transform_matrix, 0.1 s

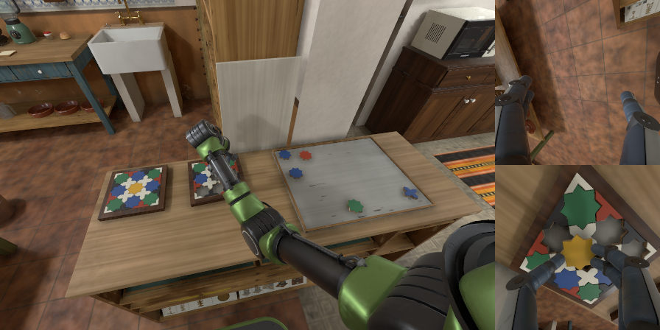R 683 -33 863, -2 0 -100, -70 71 2, 37, tips 0 -27 145, 12 28 147, -12 26 146. L 166 492 650, 13 42 -90, -27 -85 -44, 126, tips 0 75 145, 12 -74 147, -12 -74 146. Base. Head -12 47. Camera 111 -15 1499, 66 -14 -73, -21 -98 0
right matrix: -0.711 -0.702 -0.021 0.683 -0.703 0.712 0.003 -0.033 0.013 0.017 -1.000 0.863; gripper: 0.037; thumb: 0.000 -0.027 0.145; index: 0.012 0.028 0.147; middle: -0.012 0.026 0.146
left matrix: 0.953 -0.273 0.134 0.166 -0.304 -0.855 0.420 0.492 0.000 -0.441 -0.898 0.650; gripper: 0.126; thumb: 0.000 0.075 0.145; index: 0.012 -0.074 0.147; middle: -0.012 -0.074 0.146
base: 0.000 0.000 0.000
head: -0.210 0.822

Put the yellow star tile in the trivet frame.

right matrix: -0.688 -0.725 -0.011 0.693 -0.725 0.688 0.008 -0.006 0.002 0.013 -1.000 0.859; gripper: 0.022; thumb: 0.000 -0.019 0.143; index: 0.012 0.022 0.145; middle: -0.012 0.020 0.145
left matrix: 0.952 -0.273 0.134 0.166 -0.305 -0.855 0.420 0.492 0.000 -0.441 -0.897 0.650; index: 0.012 -0.074 0.146
